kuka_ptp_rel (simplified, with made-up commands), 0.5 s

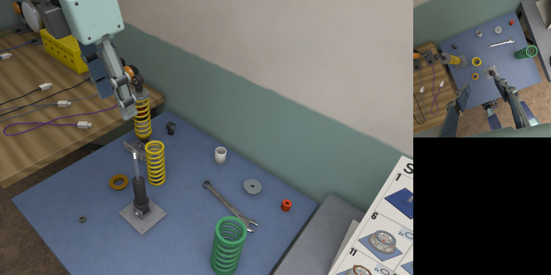R joints -1 9 4 115 -5 48 20, 470 18 284, 14 -4 -99, -21 -98 1, 66. Torso joints 251. Base. Camera 214 -333 569, 63 40 -66, 58 -81 6

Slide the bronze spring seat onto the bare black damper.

PTP_REL {A1 -22.90, A2 9.69, A3 -9.87, A4 10.75, A5 -27.68, A6 -21.80, A7 54.98}
